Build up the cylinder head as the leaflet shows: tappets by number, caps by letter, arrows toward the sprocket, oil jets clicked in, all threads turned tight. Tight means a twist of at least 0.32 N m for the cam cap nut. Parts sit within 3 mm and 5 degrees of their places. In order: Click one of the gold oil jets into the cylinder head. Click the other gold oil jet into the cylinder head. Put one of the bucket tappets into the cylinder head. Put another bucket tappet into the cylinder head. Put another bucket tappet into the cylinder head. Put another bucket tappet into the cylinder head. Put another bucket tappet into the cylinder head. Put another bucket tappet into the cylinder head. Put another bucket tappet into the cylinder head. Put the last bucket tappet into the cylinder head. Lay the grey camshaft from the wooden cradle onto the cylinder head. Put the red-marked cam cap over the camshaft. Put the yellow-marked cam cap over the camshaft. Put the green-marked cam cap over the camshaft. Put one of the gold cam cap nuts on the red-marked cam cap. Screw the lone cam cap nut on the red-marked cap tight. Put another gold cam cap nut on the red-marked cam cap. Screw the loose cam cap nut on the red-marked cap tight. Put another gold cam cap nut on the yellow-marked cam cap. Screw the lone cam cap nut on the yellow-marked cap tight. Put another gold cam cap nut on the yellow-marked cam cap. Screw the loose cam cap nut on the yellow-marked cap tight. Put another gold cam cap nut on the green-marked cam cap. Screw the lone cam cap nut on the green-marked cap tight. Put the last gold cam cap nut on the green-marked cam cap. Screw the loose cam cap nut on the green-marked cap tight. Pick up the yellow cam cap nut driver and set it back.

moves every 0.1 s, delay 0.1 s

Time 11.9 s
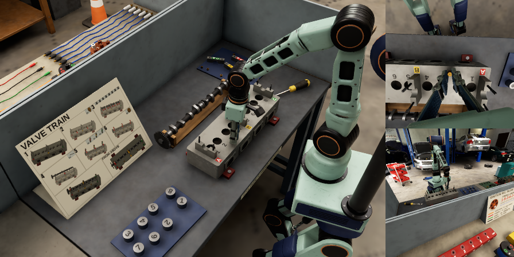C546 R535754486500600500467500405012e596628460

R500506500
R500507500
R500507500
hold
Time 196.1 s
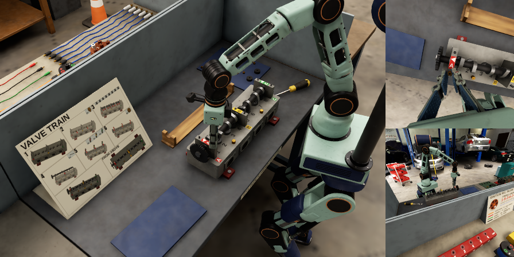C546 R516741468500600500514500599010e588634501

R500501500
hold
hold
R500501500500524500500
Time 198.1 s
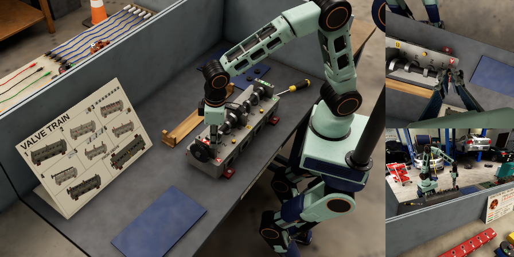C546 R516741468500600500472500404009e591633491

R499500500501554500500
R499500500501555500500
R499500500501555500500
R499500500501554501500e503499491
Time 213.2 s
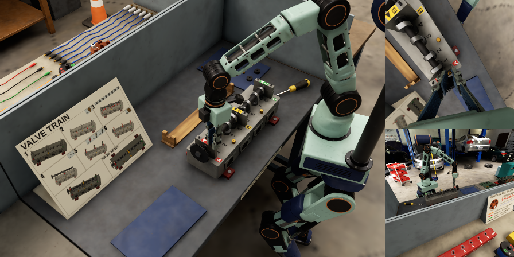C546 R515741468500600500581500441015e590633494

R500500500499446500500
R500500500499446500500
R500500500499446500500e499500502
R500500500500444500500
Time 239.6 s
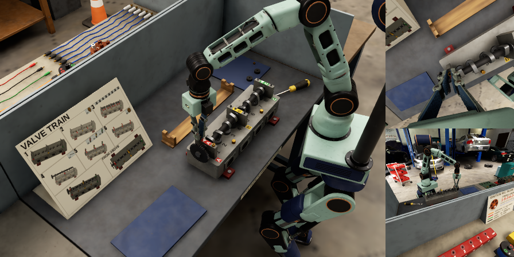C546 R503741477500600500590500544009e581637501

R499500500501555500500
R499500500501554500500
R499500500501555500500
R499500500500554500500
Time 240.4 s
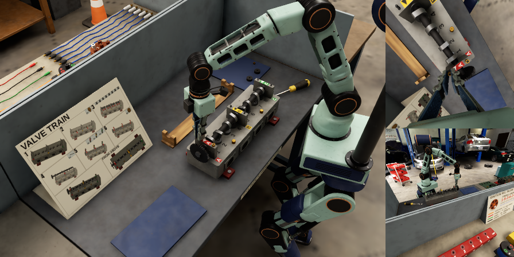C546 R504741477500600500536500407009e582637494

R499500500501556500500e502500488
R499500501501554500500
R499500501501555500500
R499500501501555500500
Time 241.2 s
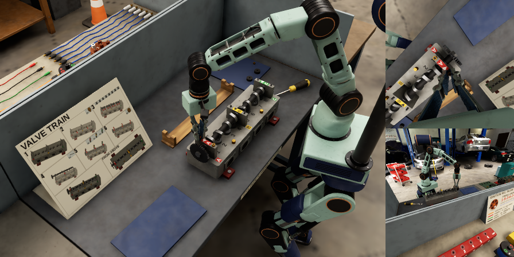C546 R504741477500600499403500475009e583637486

R499500501502555500500
R499500501501555500500
R499500501501549500510
R499499501501521500507
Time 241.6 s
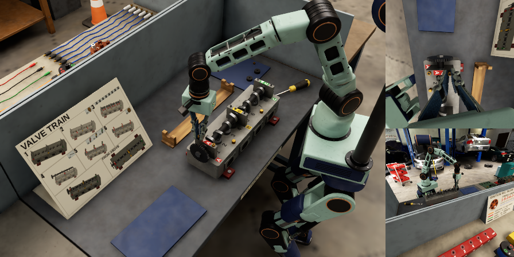C546 R503741477500600499416501554010e584638482

R500500500500487500500
R501500500500463500500
R501500500500450500500
R500500500499446500500
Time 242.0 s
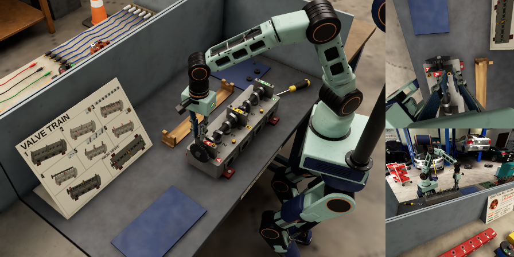C546 R503741477500600500405500530016e584637485

R500500500499446500500
R500500500499445500500
R500500500499444500500
R500500501499445500500
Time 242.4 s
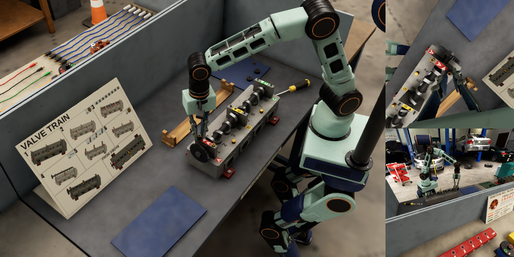C546 R503741477500600500414500450016e583637489

R500500500499446500500
R500500500500445500500
R500500500500445500500
R500500500499445500500
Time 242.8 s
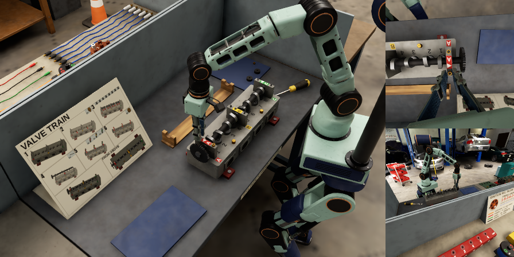C546 R503741477500600500480500402016e582637492

R500500500499445500500
R500500500499446500500
R500500500499445500500
R500500500500445500500e499500504
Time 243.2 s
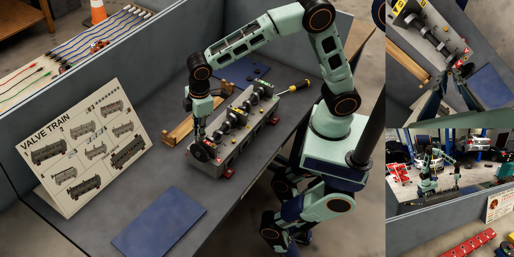C546 R503741477500600500559500419016e582637496

R500500500500446500500
R500501500499445500500
R500500501499445500500
R500500500499446500500
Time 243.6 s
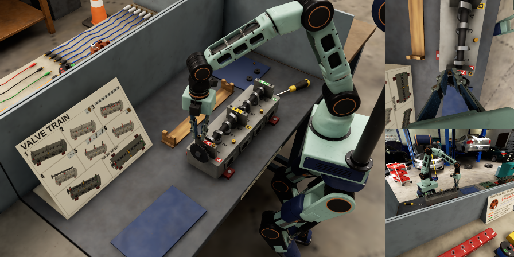C546 R503741477500600500600500490016e581637499

R500500499499446500500
R500500500500446500500
R500500500500446501500
R500500500499444500500
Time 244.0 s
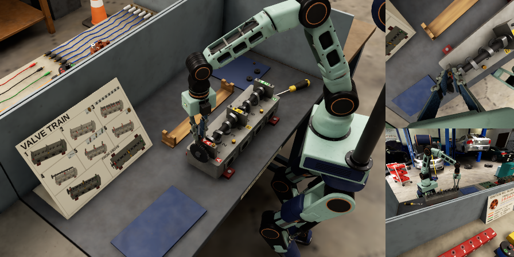C546 R503741477500600500574500567016e580638503

R500500500499449500500
R500500500499468500500
hold
R500500500500499500500
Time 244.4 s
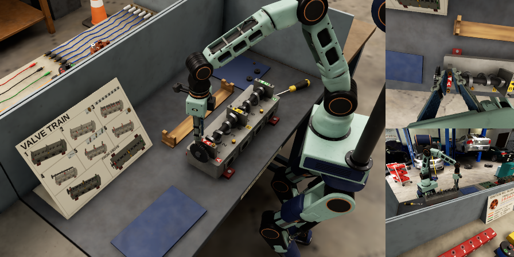C546 R503741477500600500524500597016e579638506

R500500500500500500484
hold
R500501500
hold
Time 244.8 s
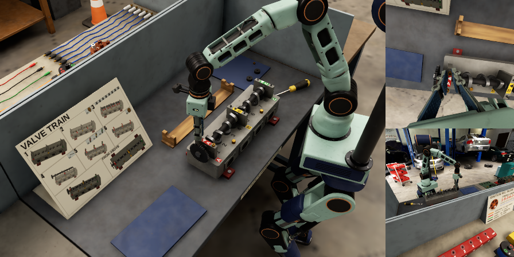C546 R503741477500600500523500597010e579638506

hold
hold
hold
hold
R500501500501523500500
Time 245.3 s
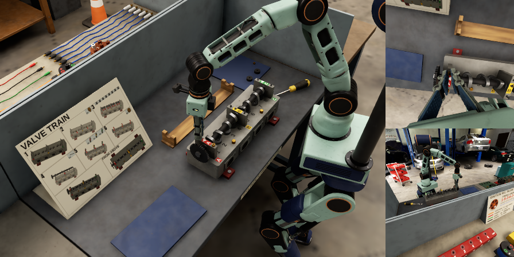C546 R503741477500600500524500597009e579638506

R500501500501547500500
R500501500501554500500
R500501500501555500500
R500501500501555500500
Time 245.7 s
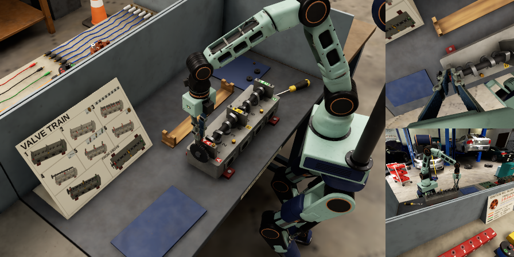C546 R503741477500600500584500554009e581638502

R500501500501555500500
R500501500501554500500
R499501500501555500500
R499501500500556500500
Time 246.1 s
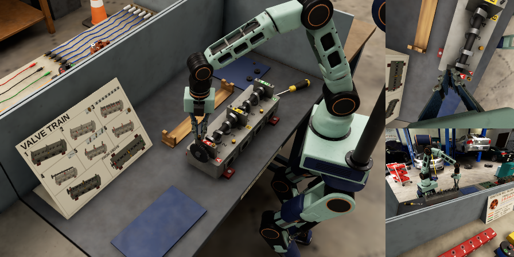C546 R504741477500600500593500464009e581637498

R499501500500554500500
R499501500501555500500
R499501500501555500500
R499501500501555500500
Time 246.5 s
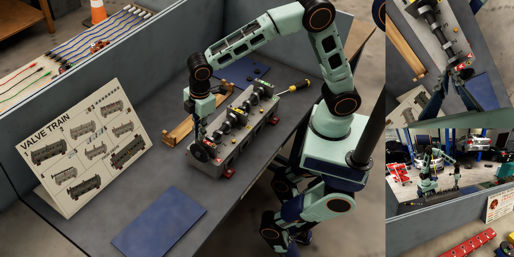C546 R504741477500600500545500411009e582637494

R499501500501555500500
R498501500500554500500
R498501501500555500500
R498500501501555500500
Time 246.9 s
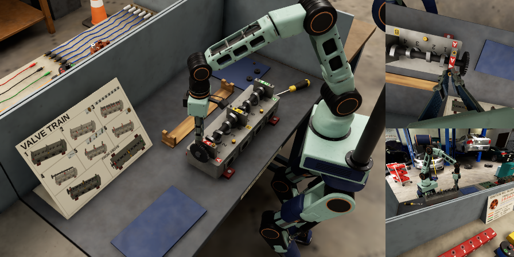C546 R504741477501600499463500407009e582637491

R499500501501555500500
R499500501501555500500
R499500501501555500500
R499500501502555500500e502501487
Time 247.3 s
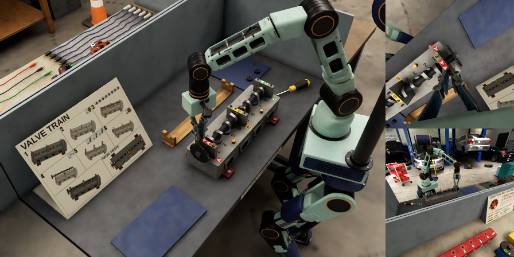C546 R504741477501600499406500465009e583637488

R499500501502555500500
R499500501501555500500
R499500501501555500500
R499500501501555500500
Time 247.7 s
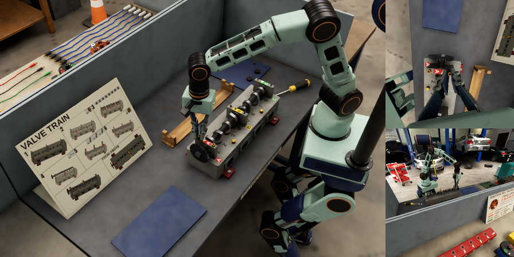C546 R503741477501600499412501547009e584638483

R500500501501548500510
R500500501501520500507
R500500501501487500500
R500500500500463500500
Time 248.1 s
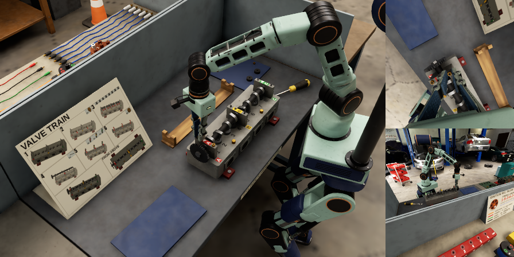C546 R503741477500600500430500571016e584638481

R500500499499450500500
R500500500499445501500
R500500500499445501500
R500500500500445500500
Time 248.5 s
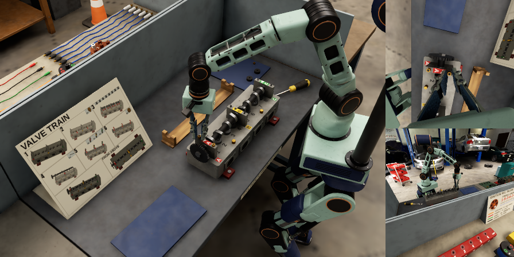C546 R503741477500600500400500500016e584637486

R500500500500445500500
R500500500499446500500
R500500500499445500500
R500500500500445500500
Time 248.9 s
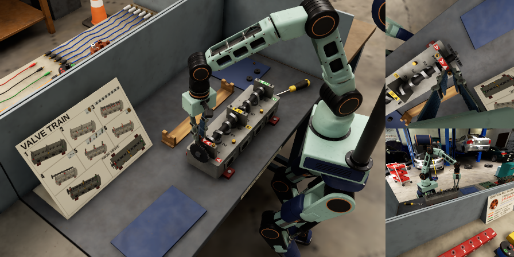C546 R503741477500600500434500425016e583637489

R500500500500446500500
R500500500499445500500
R500500500499445500500
R500500500500445500500
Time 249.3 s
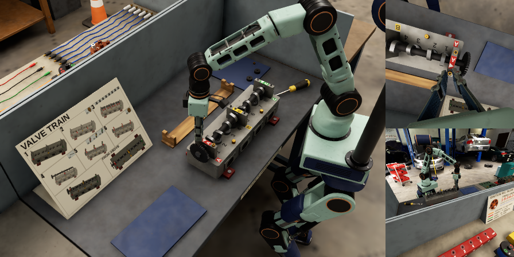C546 R503741477500600500511500401016e582637493

R500500500500446500500
R500500500499446499500
R500500500499444500500
R500500500499446500500
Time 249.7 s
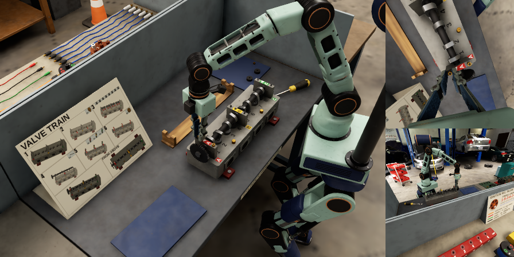C546 R503741477500600500582500442016e582637497

R500500500500446500500e499501504
R500501500500445500500
R500500499499445500500
R500500500499445500500
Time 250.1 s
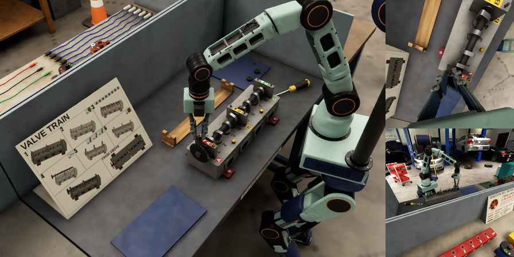C546 R503741477500600500598500521016e581638500

R500500500499445500500
R500500500499445500500
R500499500499449501500
R500500500500469501500
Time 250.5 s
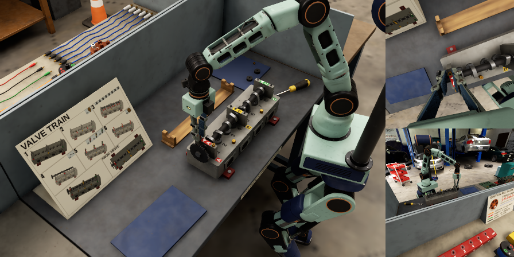C546 R503741477500600500552500586016e580638504

R500500500500489500500
hold
R500500500500501500484
R501501500
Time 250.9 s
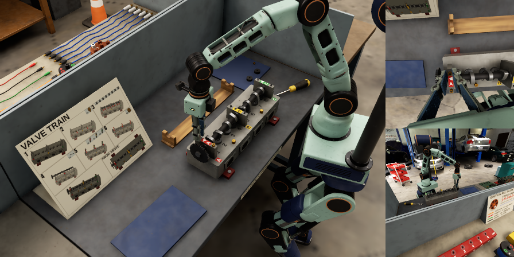C546 R503741477500600500543500590011e580638505

hold
hold
hold
hold
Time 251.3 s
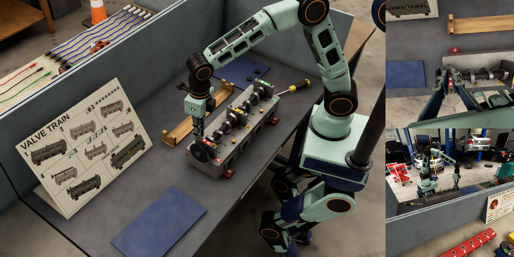C546 R503741477500600500543500590009e580638504

R500501500500523500500
R500501500500546499500
R500501500501554499500
R500501500501556500500
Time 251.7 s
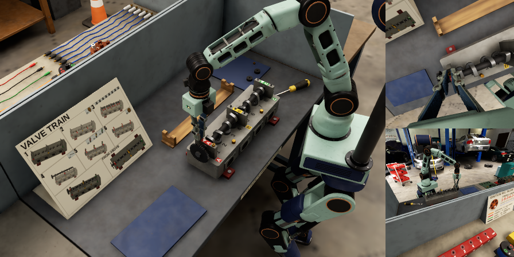C546 R503741477500600500584500554009e580638502

R500501500501555500500
R500501500501555500500
R499501499501555500500
R499501499501555500500
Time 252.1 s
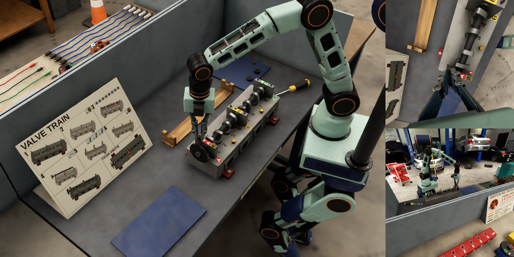C546 R504741477500600500596500473009e581637498

R499501500500555500500
R499501500500555500500
R499501500501555500500
R499501500501554500500
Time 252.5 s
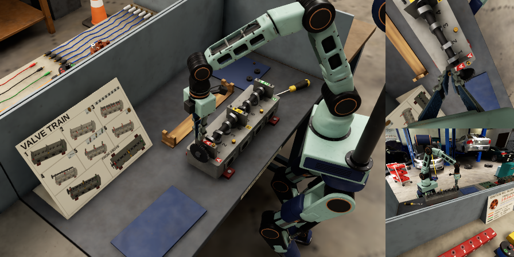C546 R504741477500600500545500411009e582637494

R498501500501555500500
R498501500501555500500
R498501501501555500500
R498501501501555501500
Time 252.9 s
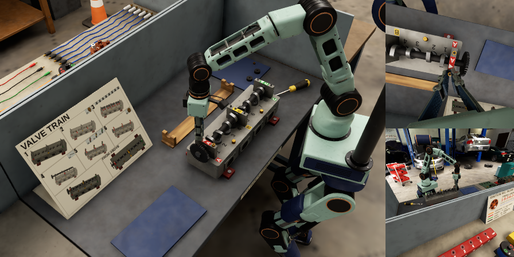C546 R504741477501600500464500407009e582637491

R498501501501555501500
R498500501501555500500
R499500501501555500500
R499500501501554500500
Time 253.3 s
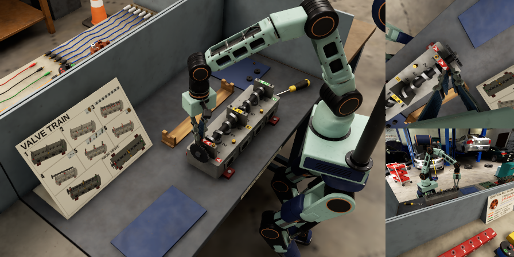C546 R504741477501600499406500466009e583637487

R499500502501554500500
R499500502502555500500
R499500502502555500500
R499500502501549500510e502501488
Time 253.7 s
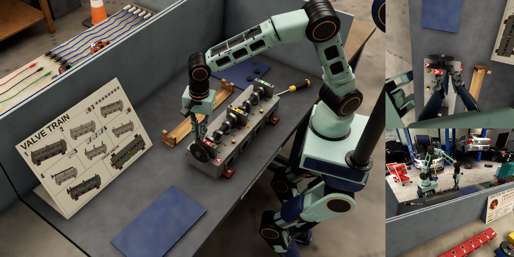C546 R503741477500600500411501546009e584638484

R500500501501520500507
R500500500501487500500
R500500500500464500500
R500500500499450500500
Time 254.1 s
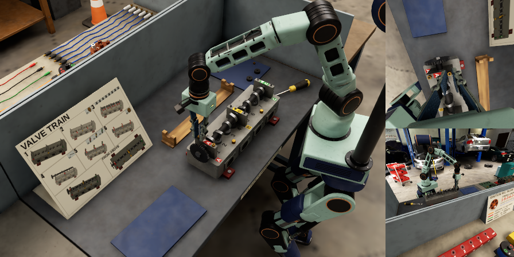C546 R503741477500600500405500530016e584638483

R500500500499446500500
R500500500499446500500
R500500500499446500500
R500500500499445500500
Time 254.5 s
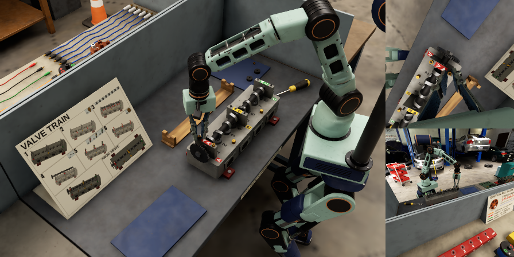C546 R503741477500600500409500460016e583637487

R500500500499445500500
R500500500500445500500
R500500500499446500500
R500500500499444500500
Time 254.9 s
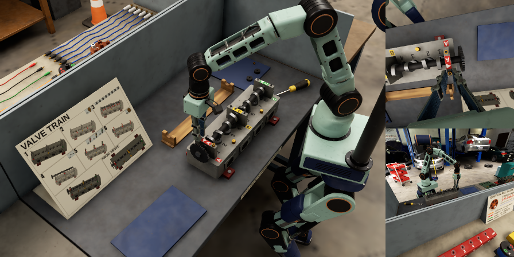C546 R503741477500600500469500405016e582637491

R500500500499444500500
R500500499499446500500
R500500500499445500500
R500500500500446500500
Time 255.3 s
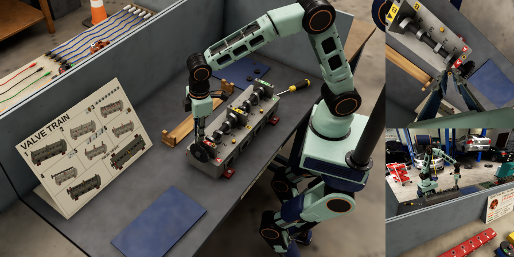C546 R503741477500600500550500413016e582637495

R500500500500445500500
R500500500499445500500
R500500500499445500500
R500500500499446500500
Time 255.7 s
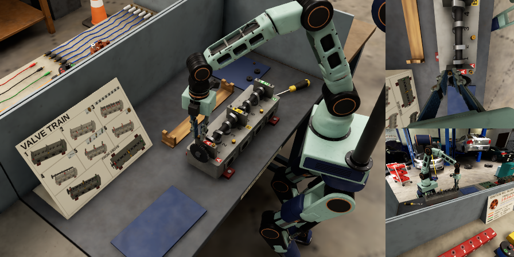C546 R503741477500600500599500490016e581637499

R500500500499445500500
R500500500499445500500e500501505
R500500500499445500500
R500500499499444501500
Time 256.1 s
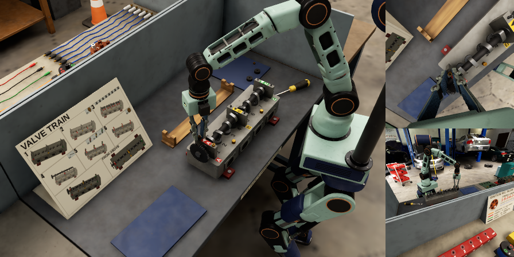C546 R503741477500600500581500559016e580638502

R500500500500446501500
R500500500500449500500
R500500500500468500500
hold
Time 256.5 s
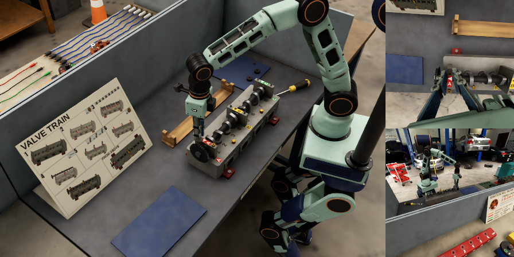C546 R503741477500600500523500597016e580638505

hold
R500500500500500500484
hold
R500501500
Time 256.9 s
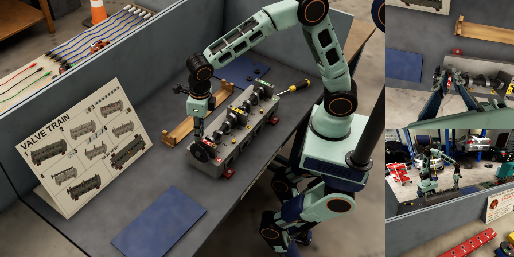C546 R503741477500600500523500597010e580638505

hold
hold
hold
R500501500500524500500
